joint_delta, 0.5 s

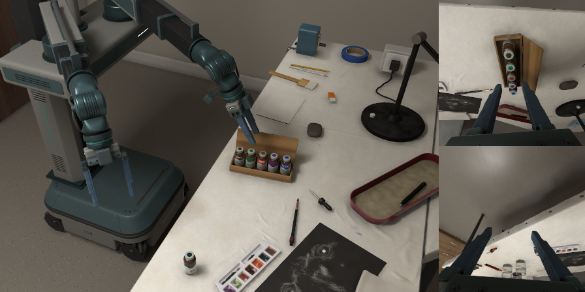R joints 43 53 53 0 -65 0, 495 -583 128, 31 -28 -91, 68 73 0, 80. L joints -34 134 163 -18 -71 45, 733 -208 131, 44 6 -90, -13 99 0, 40. Torso joints 606. Camera 1042 -1194 945, -30 71 -64, 92 40 1

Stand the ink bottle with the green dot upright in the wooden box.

R500500500500501500500 L499486486516507458540
